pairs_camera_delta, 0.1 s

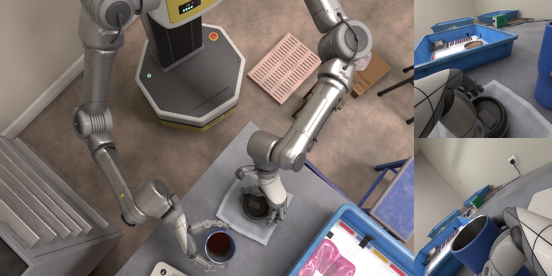R 45 289 866, 95 16 25, -10 97 -23, 79, tips 11 5 134, 26 99 136, 7 100 135, -10 101 131. L 151 205 963, -30 47 83, -68 -71 15, 104, tips 9 9 133, 25 -112 135, 7 -111 135, -11 -112 131. Camera 1017, 0 -21 -98

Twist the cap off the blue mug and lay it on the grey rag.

R: position x=-3 y=-1 z=-1 grip=+17 thumb thumb_x=-2 thumb_y=-9 thumb_z=+0 index index_x=-1 index_y=+11 index_z=-1 middle middle_x=-1 middle_y=+10 middle_z=+0 ring ring_x=-1 ring_y=+9 ring_z=+0 | L: position x=+0 y=-2 z=-7 grip=-1 thumb thumb_x=+0 thumb_y=+0 thumb_z=+0 index index_x=+0 index_y=+1 index_z=+1 middle middle_x=+0 middle_y=+1 middle_z=+0 ring ring_x=+0 ring_y=+0 ring_z=+0
